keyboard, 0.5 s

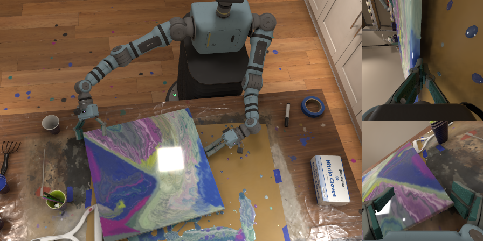R -317 1497 704, 20 49 -85, -89 46 5, 120. L 209 1527 663, -83 41 -39, 37 91 18, 0. Camera 1557, 5 88 47, 100 -5 0

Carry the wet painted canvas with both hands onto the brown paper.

R> d41 r6 w43 i3 q14 l6 L> d30 s6 q5
